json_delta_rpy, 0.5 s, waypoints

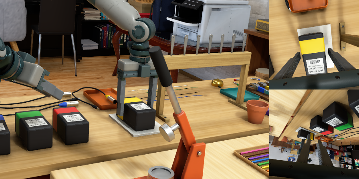R 446 329 933, 20 81 -56, -97 24 0, 24. L 586 628 811, 0 0 -100, 71 71 0, 96. Camera 918 -596 1286, -25 92 -31, 95 29 8

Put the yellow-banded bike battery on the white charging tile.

{"right": {"position": {"x": -0.2, "y": -0.3, "z": 0.4}, "rotation": {"roll": 0.0, "pitch": -0.1, "yaw": 0.0}}, "left": {"position": {"x": -0.1, "y": 0.4, "z": 92.6}, "rotation": {"roll": -0.1, "pitch": 0.1, "yaw": 0.0}, "grip": 0.86}}
